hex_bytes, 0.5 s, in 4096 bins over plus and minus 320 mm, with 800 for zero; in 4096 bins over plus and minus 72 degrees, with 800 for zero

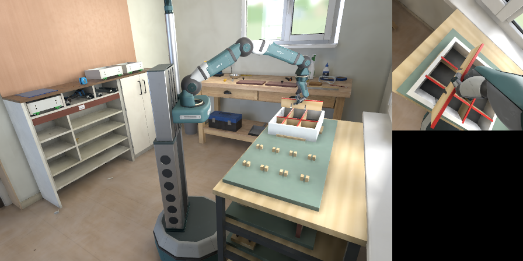R 561 432 1357, -49 79 38, 60 62 -50, 0, tips 42 77 91, 22 63 126, 5 40 64. Base. Camera 588, -3 40 92, 100 6 0

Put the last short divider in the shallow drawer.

7F382E82580081081AFFF800800800800800800800800800800800800
